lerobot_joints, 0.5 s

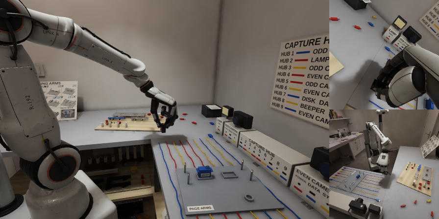R joints -10 -13 125 -50 56 50, 525 -1 99, -2 0 -100, 81 -59 -2, 15, tips 21 47 176, 34 82 178, 9 83 178, -14 60 79, -31 60 72. Torso joints 333. Base. Camera -17 -500 380, 71 65 -27, 67 -74 0
{"j1.pos": -9.7, "j2.pos": -13.2, "j3.pos": 124.7, "j4.pos": -50.1, "j5.pos": 55.6, "j6.pos": 50.4, "grip.pos": 11, "thumb_x.pos": 21.0, "thumb_y.pos": 46.7, "thumb_z.pos": 176.3, "index_x.pos": 33.5, "index_y.pos": 82.2, "index_z.pos": 178.4, "middle_x.pos": 8.7, "middle_y.pos": 83.1, "middle_z.pos": 178.0, "ring_x.pos": -13.9, "ring_y.pos": 60.2, "ring_z.pos": 79.5, "little_x.pos": -31.4, "little_y.pos": 59.9, "little_z.pos": 72.3, "t1.pos": 332.8, "forward.pos": 0.0, "left.pos": 0.0, "turn_left.pos": 0.0}

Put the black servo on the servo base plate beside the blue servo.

{"j1.pos": 10.3, "j2.pos": -17.5, "j3.pos": 128.6, "j4.pos": -18.9, "j5.pos": 38.1, "j6.pos": 4.0, "grip.pos": 0, "thumb_x.pos": 23.1, "thumb_y.pos": 64.6, "thumb_z.pos": 170.9, "index_x.pos": 31.7, "index_y.pos": 72.3, "index_z.pos": 175.1, "middle_x.pos": 8.4, "middle_y.pos": 74.3, "middle_z.pos": 174.3, "ring_x.pos": -14.1, "ring_y.pos": 60.5, "ring_z.pos": 79.1, "little_x.pos": -30.9, "little_y.pos": 59.9, "little_z.pos": 72.3, "t1.pos": 332.9, "forward.pos": 0.1, "left.pos": 0.1, "turn_left.pos": 0.0}
